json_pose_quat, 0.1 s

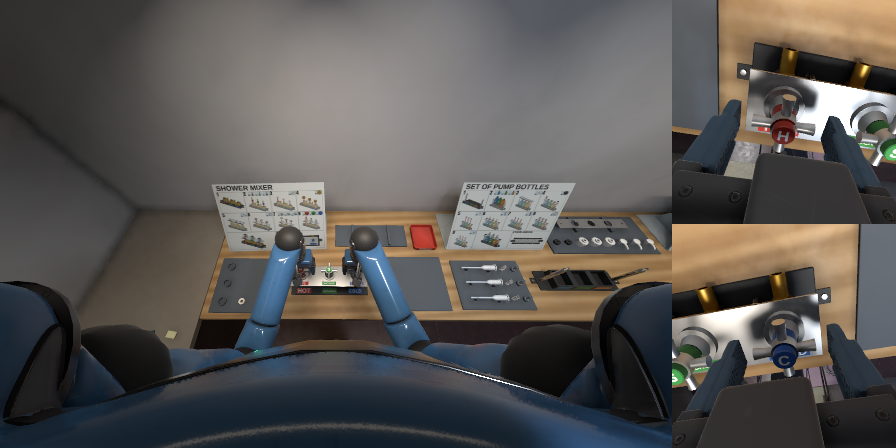R 394 -75 131, 0 0 -100, 0 -100 0, 78. L 395 125 131, 0 0 -100, -1 -100 0, 78. Base. Head 0 57. Camera 101 0 890, 54 0 -84, 0 -100 0
{"right": {"position": [0.394, -0.075, 0.131], "rotation": [0.001, -1.000, 0.001, 0.001], "gripper": 0.078}, "left": {"position": [0.395, 0.125, 0.131], "rotation": [0.002, 1.000, -0.003, -0.001], "gripper": 0.078}, "base": [0.000, 0.000, 0.000], "head": [0.001, 0.998]}

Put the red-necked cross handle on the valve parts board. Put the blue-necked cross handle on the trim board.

{"right": {"position": [0.393, -0.075, 0.128], "rotation": [0.001, -1.000, 0.001, -0.002]}, "left": {"position": [0.394, 0.125, 0.128], "rotation": [0.002, 1.000, -0.003, 0.002]}}
